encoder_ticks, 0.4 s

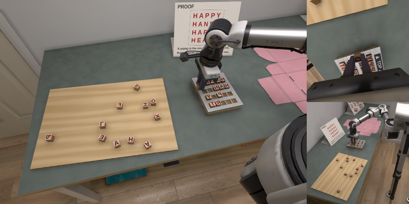R joints 72 101 -99 124 -85 76 -34, 632 -75 83, 0 1 -100, 100 -9 0, 19. Torso joints 661. Base. Camera 244 208 612, 55 -13 -83, -24 -97 0
2869,3201,927,3459,1082,2914,1658,19,661,0,0,2048

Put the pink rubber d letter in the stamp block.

2934,3191,910,3429,1073,2909,1505,0,661,0,0,2048
